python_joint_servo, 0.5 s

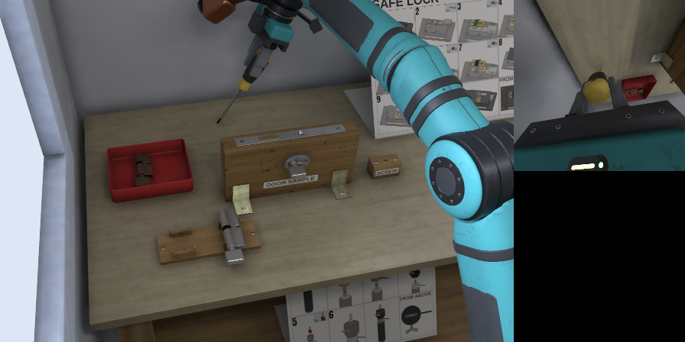R joints 34 29 59 24 89 -82, 845 -424 139, 27 31 -91, -75 67 0, 33. Base. Camera 307 473 800, 37 -64 -68, -86 -52 2
arm.servo_j([0.599, 0.501, 1.027, 0.420, 1.552, -1.437])
arm.gripper.move(0.033)
base.move(0.000, 0.000, 0.000)

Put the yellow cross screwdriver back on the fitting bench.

arm.servo_j([0.670, 0.482, 1.213, 0.422, 1.430, -1.568])
arm.gripper.move(0.027)
